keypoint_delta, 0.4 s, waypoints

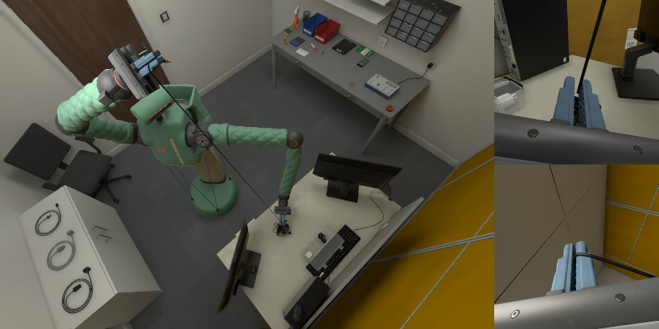R -229 322 430, 82 -52 -22, 36 79 -50, 3. L 74 1661 375, -13 1 -99, -96 24 13, 8. Camera 1815, -9 89 45, 99 10 0

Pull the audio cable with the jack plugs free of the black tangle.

R497500500500503498497495502 L501507502505505500496507501
